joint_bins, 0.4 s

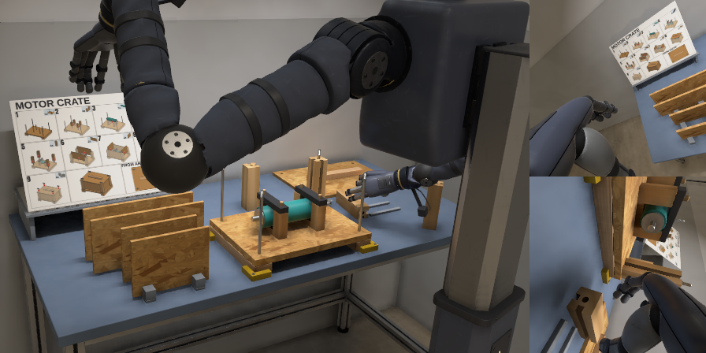R joints -16 49 -20 86 10 10 -38, 459 -401 72, 78 -34 -53, 40 92 -1, 62, tips 15 8 125, 24 85 125, 6 85 125, -10 40 66, -22 39 60. L joints 12 66 27 119 71 -100 17, 427 446 495, 0 0 -100, -100 0 0, 96, tips 15 12 123, 21 -106 124, 4 -106 125, -13 -107 122, -28 -104 102. Torso joints 849. Base. Camera -521 986 737, 67 -66 -35, -69 -72 4

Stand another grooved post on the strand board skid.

143 116 114 97 123 146 129 163 128 128 128 128 128 128 128 128 128 128 128 128 128 128 128 128 128 129 128 128 128 128 255 128 128 128 128 128 128 128 128 128 128 128 128 128 128 128 128 128 128 128
